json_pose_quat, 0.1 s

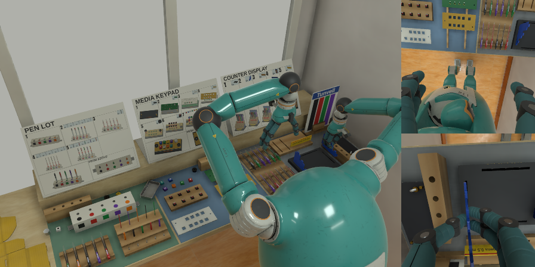R 419 -498 96, 5 -1 -100, 1 100 0, 0, tips 0 -8 145, 12 7 146, -12 7 146. L 298 -57 392, 0 0 -100, 0 -100 0, 126, tips 0 75 145, 12 -74 147, -12 -74 147. Base. Camera -497 682 1259, 69 -36 -63, -46 -89 0
{"right": {"position": [0.419, -0.498, 0.096], "rotation": [0.026, 0.003, 1.000, -0.002], "gripper": 0.000, "thumb": [0.000, -0.008, 0.145], "index": [0.012, 0.007, 0.146], "middle": [-0.012, 0.007, 0.146]}, "left": {"position": [0.298, -0.057, 0.392], "rotation": [0.000, 1.000, 0.001, 0.001], "gripper": 0.126, "thumb": [0.000, 0.075, 0.145], "index": [0.012, -0.074, 0.147], "middle": [-0.012, -0.074, 0.147]}, "base": [0.000, 0.000, 0.000]}

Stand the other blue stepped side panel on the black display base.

{"right": {"position": [0.414, -0.502, 0.077], "rotation": [0.024, 0.003, 1.000, -0.003], "thumb": [0.000, 0.012, 0.132], "index": [0.012, -0.012, 0.137], "middle": [-0.012, -0.009, 0.137]}, "left": {"position": [0.299, -0.057, 0.392]}}
